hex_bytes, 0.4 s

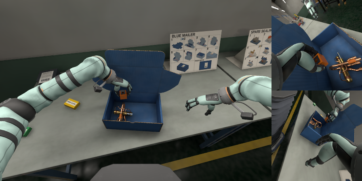R 276 432 260, 0 100 1, -94 0 34, 66, tips 12 0 105, 18 78 106, 3 79 105. L -62 438 362, 0 100 -1, -98 0 -18, 29, tips 13 -16 104, 18 -57 105, 3 -58 106. Base. Head 0 45. Camera 1443, 0 75 66, 100 0 0

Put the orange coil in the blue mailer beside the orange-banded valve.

7FD7F68038008008003018008008008008008008008008008154CB97B7F17F67DAD29800800800800800800800800800800800800800800
